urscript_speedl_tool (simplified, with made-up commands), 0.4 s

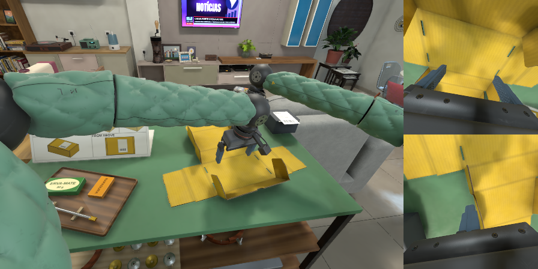R 207 420 689, -11 99 -10, -93 -14 -34, 0. L 124 426 495, -8 97 24, -93 1 -36, 108. Camera 498, 2 57 82, 100 -3 0

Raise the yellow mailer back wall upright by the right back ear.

right: speedl(in_tool([-0.009, 0.003, 0.092, 0.00, 0.00, 0.00]), a=5)
right: rq_move(255)
left: speedl(in_tool([0.036, -0.005, 0.127, -0.01, -0.02, -0.01]), a=5)
left: rq_move(5)
